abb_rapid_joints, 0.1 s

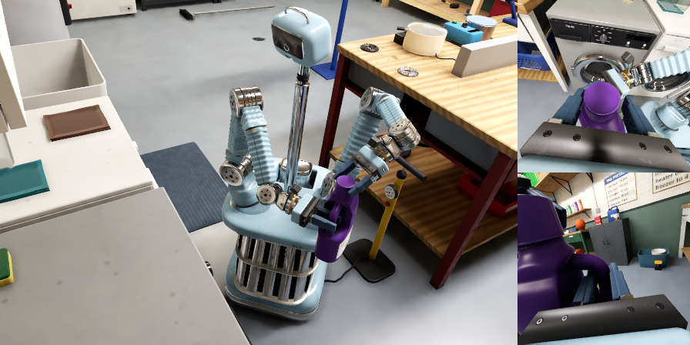R joints -80 24 -44 129 132 55 34, 395 197 -26, 27 96 0, 96 -27 -5, 25. L joints 13 -37 3 115 31 72 112, 327 203 74, 53 -60 -60, -76 -65 -3, 69. Torso joints 247. Camera 1284 164 845, -76 -18 -63, -27 96 6
T_ROB_R: MoveAbsJ [-79.5,23.9,-43.8,128.7,131.6,55.5,34.0], vmax, fine, tool0;
T_ROB_R: g_MoveTo 25.3;
T_ROB_L: MoveAbsJ [12.9,-37.2,3.5,115.3,30.6,71.7,111.7], vmax, fine, tool0;
T_ROB_L: g_MoveTo 69.2;
Set_torso [246.5];

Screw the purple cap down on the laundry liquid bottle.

T_ROB_R: MoveAbsJ [-79.3,23.7,-43.4,128.7,131.8,55.5,35.8], vmax, fine, tool0;
T_ROB_R: g_MoveTo 0.3;
T_ROB_L: MoveAbsJ [15.8,-35.4,8.3,111.5,25.2,75.4,116.3], vmax, fine, tool0;
